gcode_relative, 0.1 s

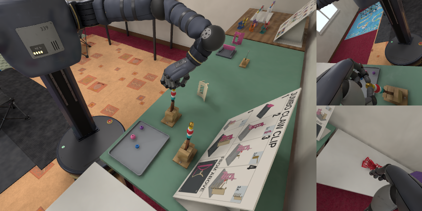R 477 -294 385, 0 0 -100, 100 0 0, 96, tips 15 -12 123, 21 106 124, 4 106 125, -13 107 122, -28 104 102. L 551 306 180, 1 -1 -100, 55 83 0, 3, tips 18 -34 106, 19 -58 108, 7 -45 63, -10 -43 56, -22 -42 51. Base. Camera 903 -51 584, -56 44 -70, 63 77 -1

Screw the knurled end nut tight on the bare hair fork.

T2 G91 G1 X-0.5 Y0.3 Z0.0 A0.4 B0.2 C-7.2 S0.0
